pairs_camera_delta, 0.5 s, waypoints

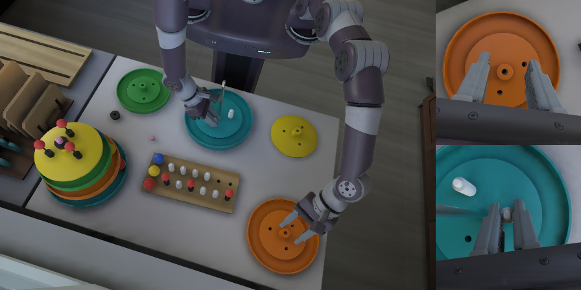R -12 -85 955, 49 49 72, -25 87 -42, 16. L 206 237 766, -46 65 60, -64 -71 28, 46. Base. Camera 887, 8 -43 -90

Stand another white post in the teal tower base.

R: position x=-1 y=+4 z=+9 rotation rx=+0.1 ry=-0.2 rz=-0.1 grip=-8 | L: position x=+1 y=+1 z=-1 | base forward=+1 left=-1 turn_left=+0.0
